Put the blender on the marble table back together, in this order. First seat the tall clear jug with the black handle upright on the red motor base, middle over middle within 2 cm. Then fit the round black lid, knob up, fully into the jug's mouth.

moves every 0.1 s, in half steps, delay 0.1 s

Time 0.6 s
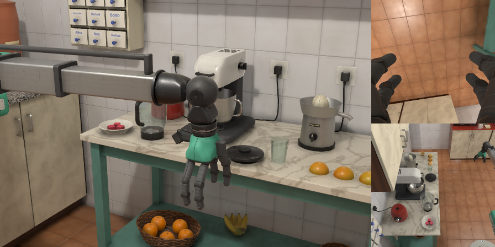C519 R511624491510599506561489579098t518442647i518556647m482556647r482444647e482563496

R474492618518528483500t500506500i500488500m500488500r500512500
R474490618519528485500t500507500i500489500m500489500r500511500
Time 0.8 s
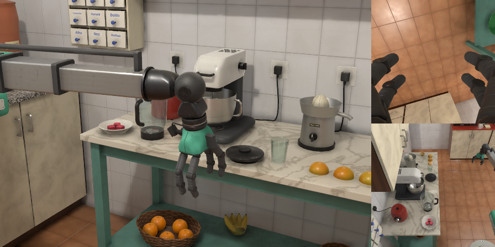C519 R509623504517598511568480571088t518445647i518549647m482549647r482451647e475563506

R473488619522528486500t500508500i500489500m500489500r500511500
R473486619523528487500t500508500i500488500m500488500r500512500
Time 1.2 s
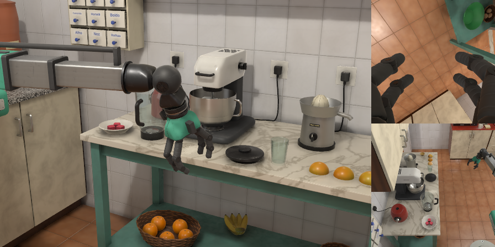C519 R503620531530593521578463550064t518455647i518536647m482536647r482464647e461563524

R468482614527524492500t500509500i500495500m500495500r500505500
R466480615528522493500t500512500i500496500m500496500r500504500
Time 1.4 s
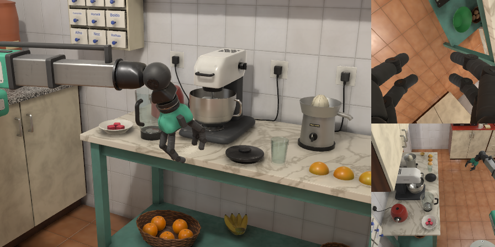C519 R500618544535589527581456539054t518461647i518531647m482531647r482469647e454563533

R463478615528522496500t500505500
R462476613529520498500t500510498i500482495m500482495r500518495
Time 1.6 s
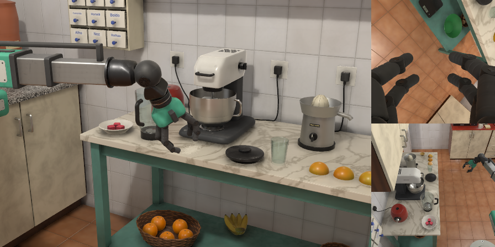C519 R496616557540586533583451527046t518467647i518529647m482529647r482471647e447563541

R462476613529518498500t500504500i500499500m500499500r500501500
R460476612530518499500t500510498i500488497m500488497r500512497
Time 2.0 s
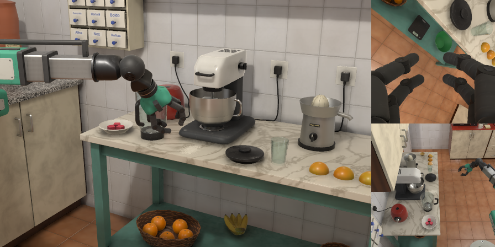C519 R487610582546577545585448503029t518475646i518520645m482520645r482480645e434563557

R455474608531514503500t500497501
R452472607531514506500
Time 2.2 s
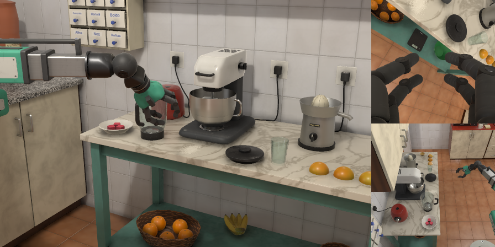C519 R482607595548572551586449492039t518472647i518527646m482527646r482473646e428563564

R450472606532512507500
R448470607533510509500
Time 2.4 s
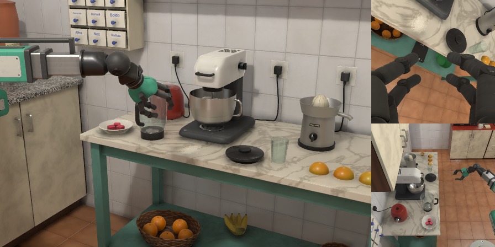C519 R477604607548567556586453482040t518472647i518528646m482528646r482472646e422563571

R447472606531510510500
R444470605532508512500
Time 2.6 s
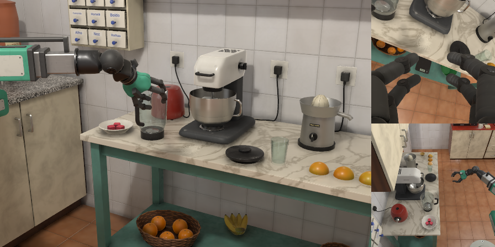C519 R471601619548562562587459473040t518472647i518528646m482528646r482472646e417563578

R443470603531508515500
R442470601531506515500
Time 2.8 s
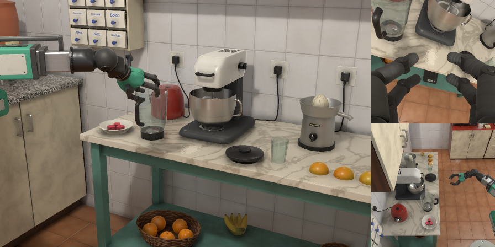C519 R465598631547556568588467466040t518472647i518528646m482528646r482472646e411563585

R439470601529504516500
R437470600530504517500
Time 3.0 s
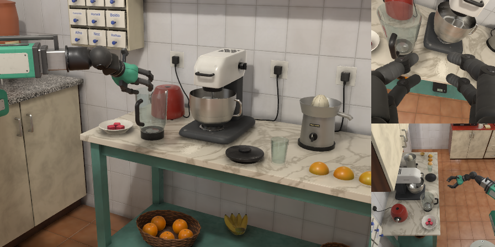C519 R458595642546551573589477461040t518472647i518528646m482528646r482472646e406563591

R441472591529504518500
R447474580524502519500
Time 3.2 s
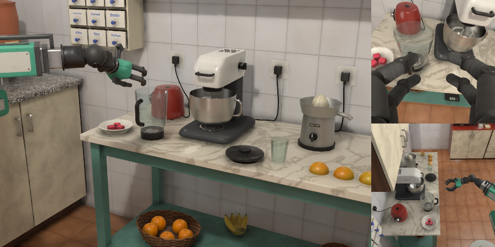C519 R451592653544546577589488457040t518472647i518528646m482528646r482472646e401563598

R456480564519500514500
R468486545515498510500
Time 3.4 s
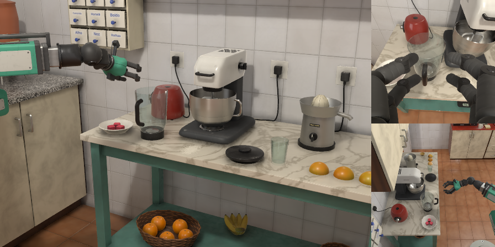C519 R446589660541543580590496456040t518472647i518528646m482528646r482472646e397563602

R481492524
R493496508503500501500
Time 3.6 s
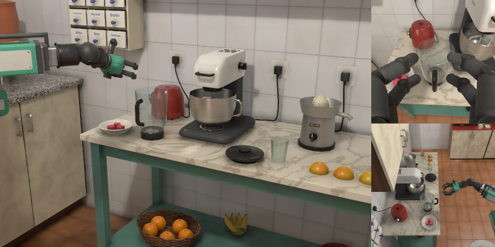C519 R444588664540541582590499456040t518472647i518528646m482528646r482472646e396563604

hold
hold
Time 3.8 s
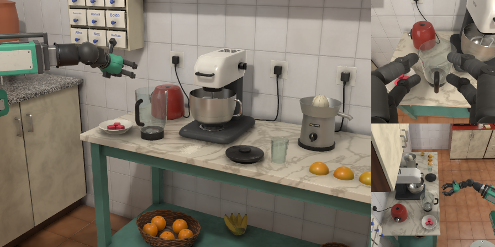C519 R444588664540541582590500456040t518472647i518528646m482528646r482472646e396563604

hold
R500506500e502506499
R500518500e502518499
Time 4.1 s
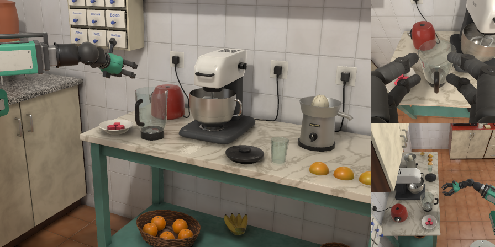C519 R444589664540541582590500456040t518472647i518528646m482528646r482472646e396564604

R502530499e502530499
R500540500e502538499
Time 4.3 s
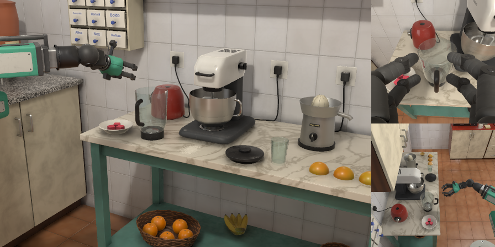C519 R444592664540541582590500456040t518472647i518528646m482528646r482472646e396567604

R500548500e503542501
R500558500e504544503
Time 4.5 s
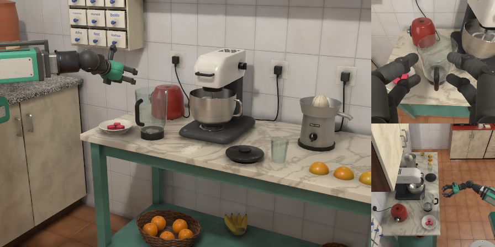C519 R444597664540541582590500456040t518472647i518528646m482528646r482472646e396572604

R500556500e504544503
R500550500e503542501
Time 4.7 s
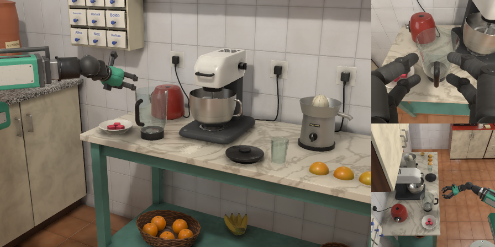C519 R444603664540542581590500456040t518472647i518528646m482528646r482472646e396577604

R500550500e503542501
R500548500e503542501
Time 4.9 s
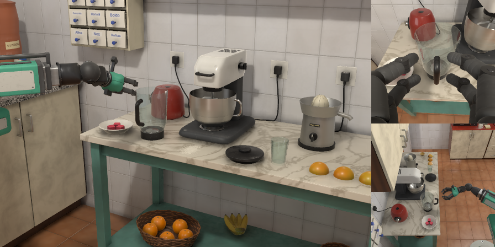C519 R444608664540542581590500456040t518472647i518528646m482528646r482472646e396582604

R500548500e502542499
R500550500e503542501
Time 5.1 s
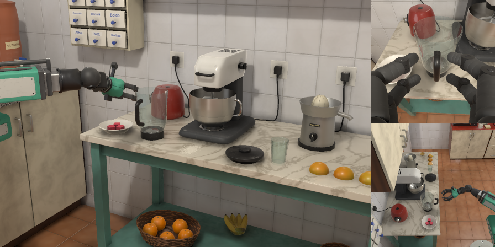C519 R444614664540542581590500456040t518472647i518528646m482528646r482472646e396587604

R500548500e503542501
R500548500e502542499
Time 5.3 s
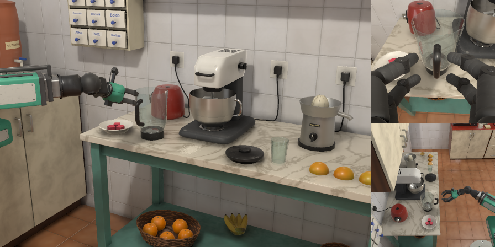C519 R444618664540542581590500456040t518472647i518528646m482528646r482472646e396592604

R500548500e502542499
R500548500e503542501
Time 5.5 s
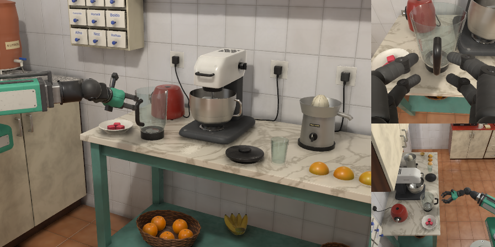C519 R444623664540542581590500456040t518472647i518528646m482528646r482472646e396597604

R500548500e503542501
R500548500e502542499
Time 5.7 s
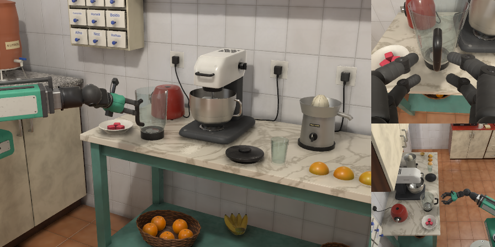C519 R444628664540542581590500456040t518472647i518528646m482528646r482472646e396602604

R500542500e502542499
R500532500e501538497
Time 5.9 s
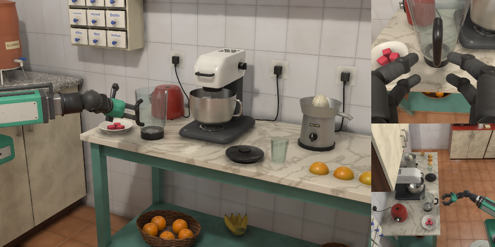C519 R444632664540541582590500456040t518472647i518528646m482528646r482472646e396607604

R500518500e501522497
hold
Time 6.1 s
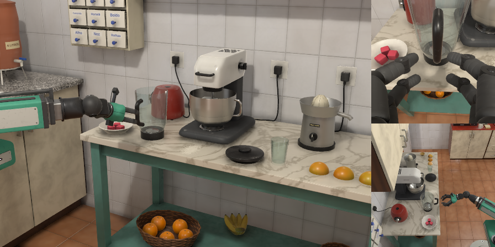C519 R444634664540541582590500456040t518472647i518528646m482528646r482472646e396609604

hold
hold
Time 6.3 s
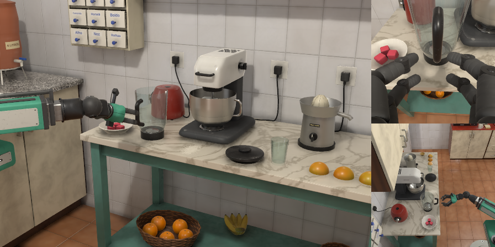C519 R444634664540541582590500456040t518472647i518528646m482528646r482472646e396609604

hold
R510500513501504502500
R519500526501506502500
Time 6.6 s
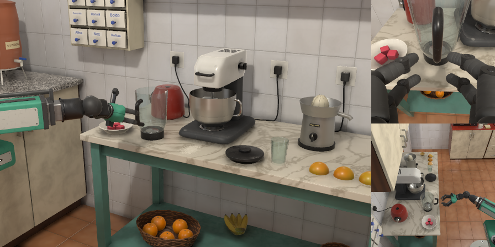C519 R444634664540541582590500456040t518472647i518528646m482528646r482472646e396609605

R524500535500506500500
R525500536499506498500
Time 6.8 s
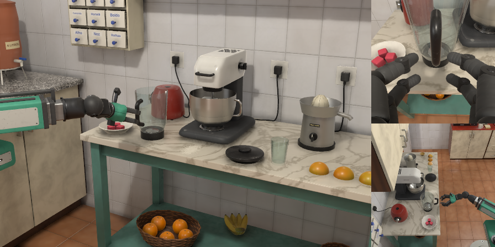C519 R447634667542541581589500454040t518472647i518528646m482528646r482472646e398609609

R521500534500504500500
R515500526500502500500
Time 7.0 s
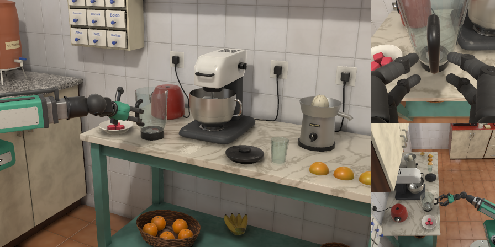C519 R450634672544541580587500452040t518472647i518528646m482528646r482472646e400609612

R508500514
hold
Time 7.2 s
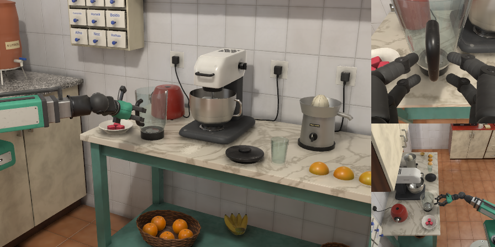C519 R451634674545541580587500451040t518472647i518528646m482528646r482472646e401609614

R500500500
hold
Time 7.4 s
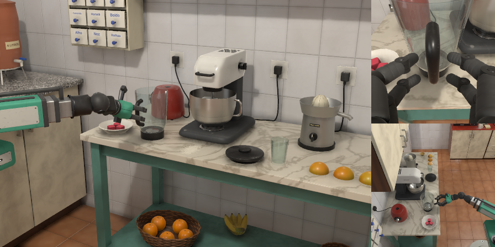C519 R451634674545541580587500451040t518472647i518528646m482528646r482472646e401609614

Rt500504500i500496500m500496500r500504500
Rt500505500i500495500m500495500r500505500
Rt500505500
Rt500505500i500495500m500495500r500505500
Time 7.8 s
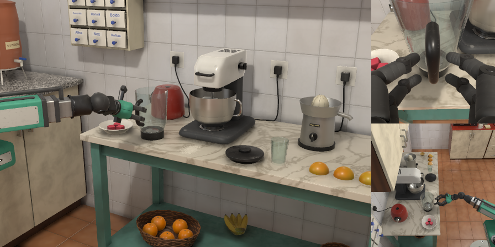C519 R451634674545541580587500451032t518476647i518525646m482525646r482475646e401609614

Rt500505500i500495500m500495500r500505500
Rt500505500
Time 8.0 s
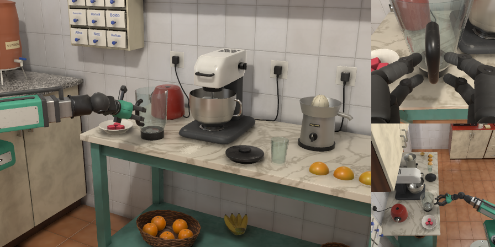C519 R451634674545541580587500451027t518479647i518522646m482522646r482478646e401609614

Rt500505500i500495500m500495500r500505500
Rt500505500i500495500m500495500r500505500
